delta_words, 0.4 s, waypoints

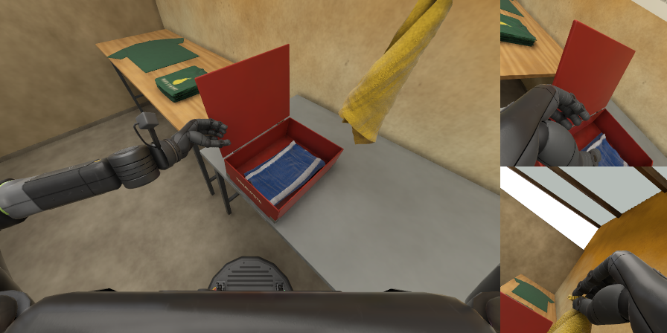R 310 29 389, -58 57 58, -40 -82 40, 0, tips 16 43 124, 22 54 127, 2 52 125, -13 47 122, -28 49 109. L -73 319 350, 91 34 24, 25 0 -97, 42, tips 15 -18 125, 21 -75 126, 4 -75 125, -13 -76 122, -28 -78 109. Base. Head 0 52. Camera 600, 0 80 60, 100 0 0

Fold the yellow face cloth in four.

R right 1 tipaway 0t505540475i497473487m502489495r500500500l500500500 L right 1 tipaway 0 open 1t500500500i500500500m500500500r500500500l500500500 B490475424 E500500
